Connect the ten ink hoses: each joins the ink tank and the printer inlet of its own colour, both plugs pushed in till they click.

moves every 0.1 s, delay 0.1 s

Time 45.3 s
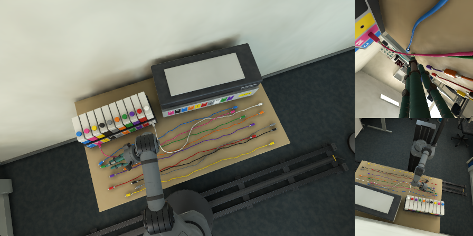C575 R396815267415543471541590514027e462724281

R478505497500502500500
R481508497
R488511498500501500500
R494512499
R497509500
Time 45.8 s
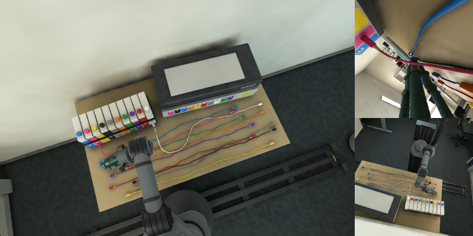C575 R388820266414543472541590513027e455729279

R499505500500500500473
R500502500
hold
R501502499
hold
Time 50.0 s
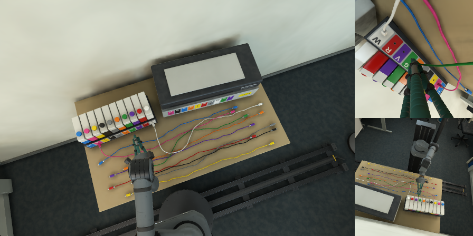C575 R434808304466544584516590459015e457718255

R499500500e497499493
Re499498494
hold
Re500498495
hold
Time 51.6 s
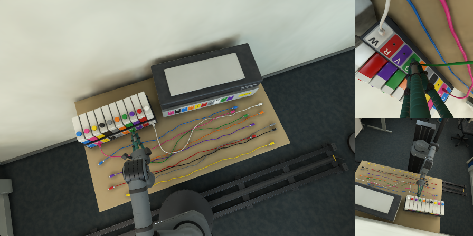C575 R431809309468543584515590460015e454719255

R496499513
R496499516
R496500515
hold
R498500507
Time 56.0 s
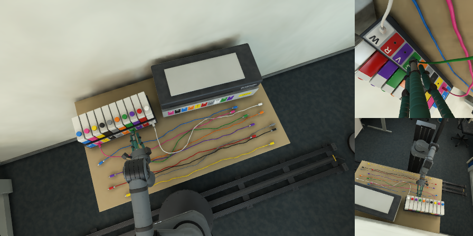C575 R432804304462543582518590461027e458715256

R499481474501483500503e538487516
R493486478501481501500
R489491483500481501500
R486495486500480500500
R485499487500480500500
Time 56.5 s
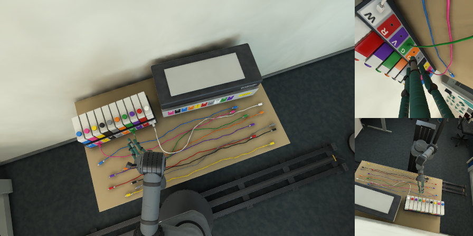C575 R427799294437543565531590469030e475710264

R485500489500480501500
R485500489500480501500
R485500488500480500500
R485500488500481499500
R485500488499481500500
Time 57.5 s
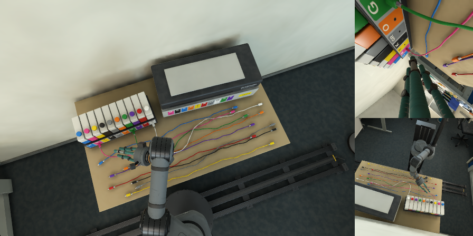C575 R411799281410544507544590497030e479707277

R487501489500482500500
R487501489500482500500
R487504490500483500500
R488506490500483500500
R489510490500484500500
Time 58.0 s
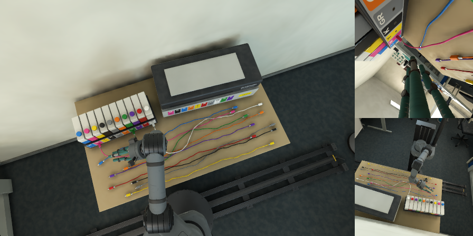C575 R405800276412544479542590510030e471710281

R489513491500485500500
R490515493500486500500
R492516495500489500500
R496511497500494500500
hold
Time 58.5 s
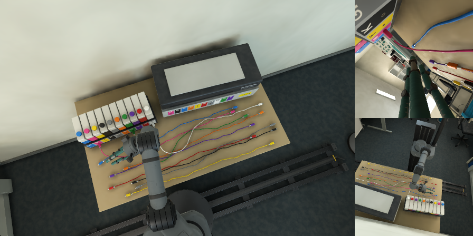C575 R400808272419543459539590519030e465720284

hold
hold
R490496500
R480493499
R475494499
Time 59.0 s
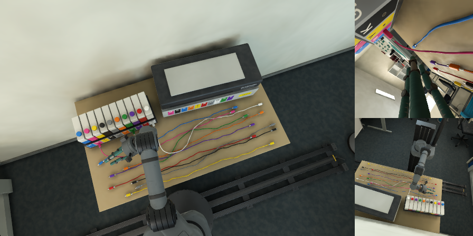C575 R396806272419543460539590519030e462718283

R474497502501500500500
R474501501
R475505499500500500500
R481513497
R489520495
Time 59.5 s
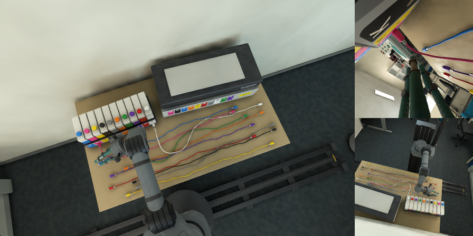C575 R382809271420544459539590520030e452722279

R496524497
R500524500
R503521503
R504516504e503518497
R503510502e502510497
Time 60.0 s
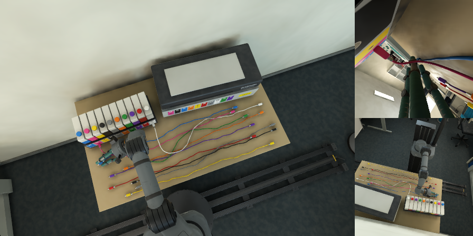C575 R383819272420543459539590519030e452734279

R500506500500500500470
R500504499
hold
hold
hold
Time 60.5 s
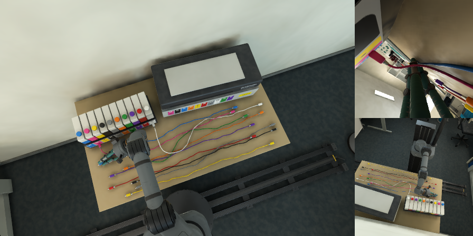C575 R383821272419543459538590519017e452735279

R500501500
hold
hold
hold
hold
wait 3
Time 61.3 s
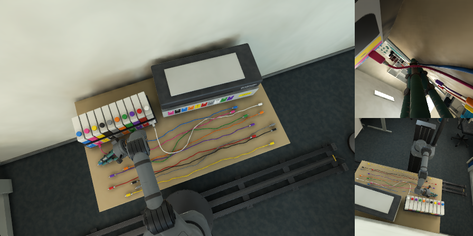C575 R383821271419543459539590519015e452735279

R501486501
R502471501500501499500
R503459501500505499500
R502455501500509501500
R499466500500513501500
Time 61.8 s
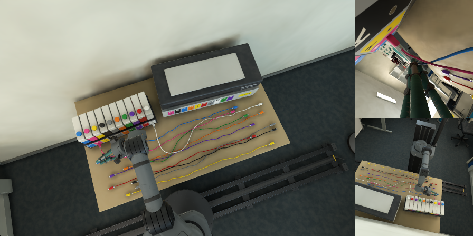C575 R384805272417544467541590517015e453717278

R497481500499515501500
R496492500499517501500
R496496500500518501500
R496498499500518501500
R495500499500517500500e490499480
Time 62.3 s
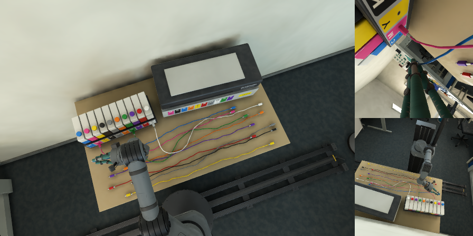C575 R383800272410543498543590501015e452709271

R495501500500517500500
R496501499500518500500
R497502499500519500500
R497502500500518500500
R496502499500518500500
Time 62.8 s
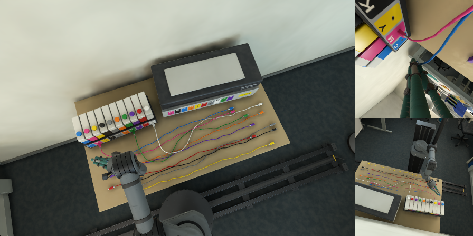C575 R381800272414544525542590488015e443709258

R496501499500518500500
R496501499500519500500
R496501499500519500500
R497501499501518500500
R497501500501518500500
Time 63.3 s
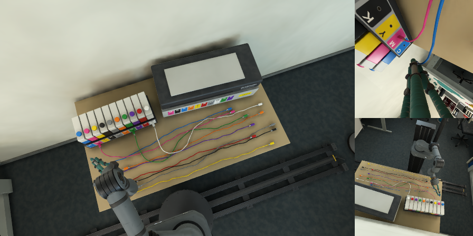C575 R380801271429544555535590473015e430710239

R496501500500519500500
R496501500500519500500
R496502502501518500500
R496503504501518500500
R495505507500517500500
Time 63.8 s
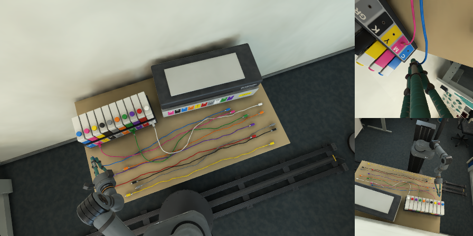C575 R378803272451543576524590464015e416711218

R494507509500516500500
R493508513500515501500
R493509515500513501500
R494509516500512500500
R494508514499510500500
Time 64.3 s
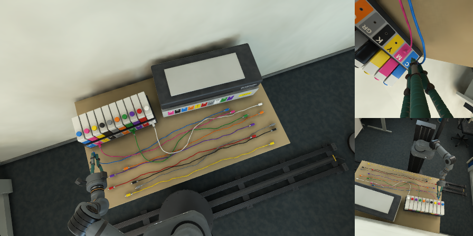C575 R376807280472543586514590459015e408717210

R495504507499505501500
R497501502500501501500
hold
hold
hold
hold
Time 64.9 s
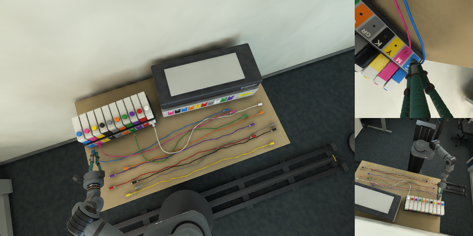C575 R375808281474543586512590458015e407719210

hold
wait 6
R497502507499499500500
R495503513499498500500
R495502512
R497501508
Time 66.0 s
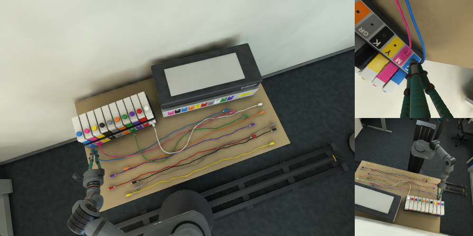C575 R373809285473544585513590458016e408720213

R499499507
R499499510
R498499514
R498499517501500500500
R498499516
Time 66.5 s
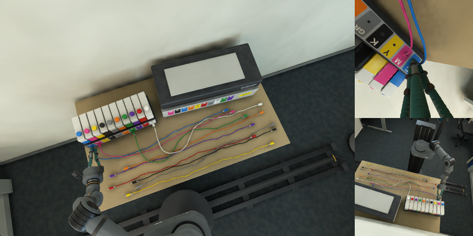C575 R372809286472545585514589457015e408719216

R499499512
R500499507
R500499503
R501500501
R501500499
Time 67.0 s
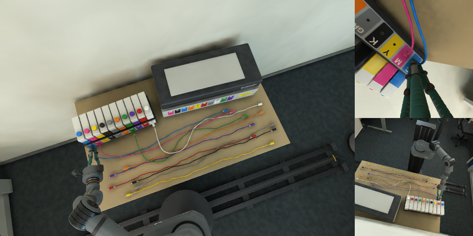C575 R372809287472545585514589457015e408720215

R501499498
hold
hold
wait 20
R500499500
hold
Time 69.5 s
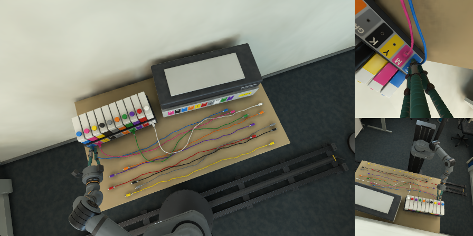C575 R372809287472544585514590458015e408720215

hold
hold
R500500499500500500511
hold
hold
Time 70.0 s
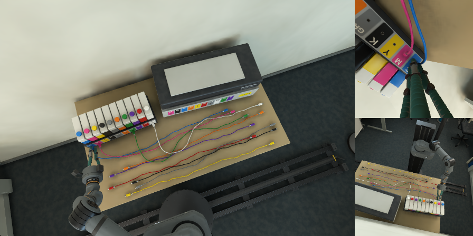C575 R372809287472545585514590458022e408720215

R500500500
R501498499
R504491489500497500500
R509483479500493500500
R516479476501488500500
